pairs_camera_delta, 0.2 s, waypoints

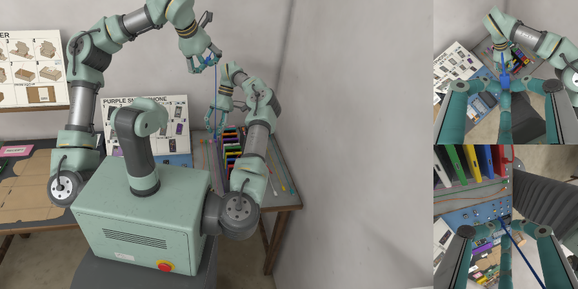R -4 -56 1146, -24 94 23, -44 10 -89, 21, tips 0 -18 147, 16 9 147, -17 9 146. L -35 -250 893, 28 40 87, 96 -7 -27, 12, tips 0 16 133, 13 -9 133, -8 -5 130. Base. Camera 1002, 2 -75 -66

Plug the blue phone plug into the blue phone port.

R: position x=-3 y=+9 z=+0 rotation rx=+0.2 ry=+0.5 rz=+0.2 grip=-6 thumb thumb_x=+0 thumb_y=+4 thumb_z=+0 index index_x=-4 index_y=-2 index_z=+0 middle middle_x=+4 middle_y=-2 middle_z=+1 | L: position x=-1 y=+0 z=+0 grip=-12 thumb thumb_x=+0 thumb_y=-3 thumb_z=-3 index index_x=-4 index_y=+6 index_z=-3 middle middle_x=+0 middle_y=+0 middle_z=+0 | base forward=+0 left=+0 turn_left=+0.0
